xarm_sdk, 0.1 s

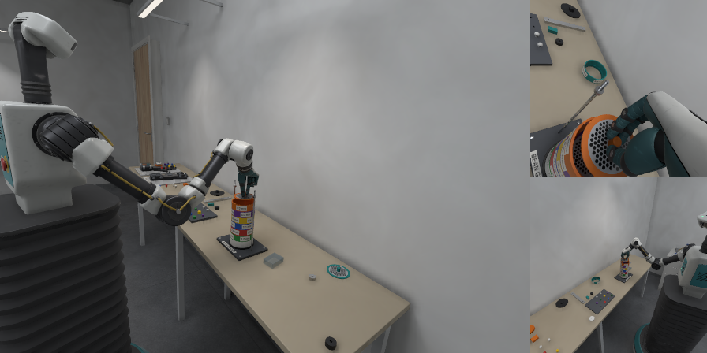R 571 -298 251, 0 0 -100, 91 43 0, 5, tips 15 35 124, 24 55 125, 6 56 125, -10 43 56, -22 42 51. Base. Camera -201 -990 609, 77 58 -26, 62 -78 7
arm.set_servo_cartesian([571.4, -298.1, 251.2, -180.0, -0.2, 115.2])
arm.set_gripper_position(45)
arm.move_thumb(14.8, 35.5, 123.9)
arm.move_index(23.7, 54.6, 125.2)
arm.move_middle(5.9, 56.4, 125.1)
arm.move_ring(-9.9, 43.4, 55.7)
arm.move_little(-21.9, 41.7, 51.2)
base.move(0.0, 0.0, 0.0)

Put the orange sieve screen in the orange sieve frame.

arm.set_servo_cartesian([570.2, -298.7, 241.3, -180.0, 0.0, 115.1])
arm.set_gripper_position(0)
arm.move_thumb(16.1, 46.6, 120.2)
arm.move_index(22.1, 48.0, 122.6)
arm.move_middle(5.5, 51.3, 122.2)
arm.move_ring(-10.1, 43.7, 55.5)
arm.move_little(-21.5, 41.7, 51.2)
base.move(0.2, 0.1, 0.0)
